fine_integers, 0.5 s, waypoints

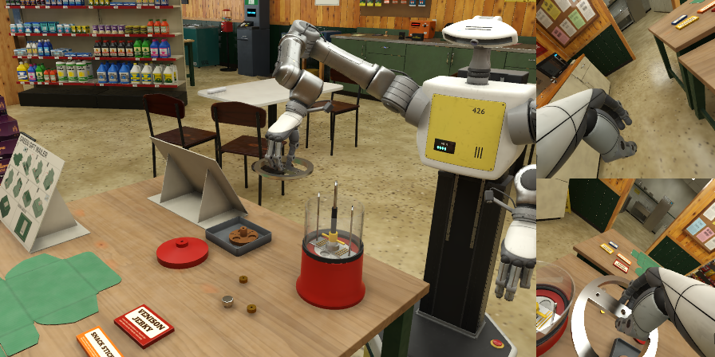R 595 -338 345, 0 0 -100, 99 -14 0, 22, tips 15 31 134, 25 69 135, 7 69 135, -11 47 60. L 600 275 205, 0 0 -100, -99 -17 0, 30, tips 15 -27 134, 25 -73 135, 7 -74 135, -11 -44 71. Base. Camera 1569 411 794, -72 -59 -37, -64 77 0
59453,-33826,34538,23704,20602,52,2214,1535,3079,13368,2543,6912,13538,656,6914,13519,-1082,4700,6004,59974,27462,20497,-23992,20233,32,3000,1471,-2731,13449,2530,-7317,13517,675,-7386,13536,-1079,-4376,7126,0,0,0

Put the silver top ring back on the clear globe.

59050,-16646,36572,23629,20702,-56,765,1633,5770,12377,2352,5517,13092,593,5543,12927,-1080,4637,6043,59965,27528,20422,-23997,20237,25,3040,1462,-2657,13382,2581,-7237,13517,674,-7375,13527,-1081,-4375,7135,0,0,-1
